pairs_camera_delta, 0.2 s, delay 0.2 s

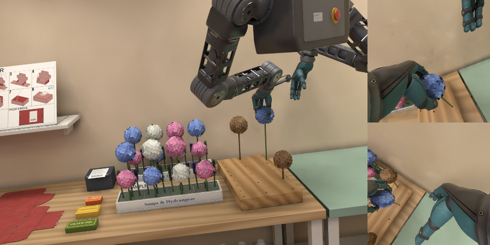R 515 -137 1648, -10 94 -32, -15 31 94, 96, tips 15 -12 123, 21 106 124, 4 106 125, -13 107 122. L 352 -31 1607, 11 97 21, 28 17 -94, 57, tips 15 -13 125, 23 -86 126, 6 -84 125, -10 -41 58. Base. Camera 617, -11 -97 -21

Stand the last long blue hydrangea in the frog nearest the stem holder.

R: position x=+0 y=+0 z=+0 | L: position x=-21 y=-15 z=-12 grip=-12 thumb thumb_x=-1 thumb_y=+0 thumb_z=+0 index index_x=+1 index_y=+2 index_z=+0 middle middle_x=+0 middle_y=+3 middle_z=+0 ring ring_x=+0 ring_y=-2 ring_z=+0 | base forward=+0 left=+0 turn_left=+0.0
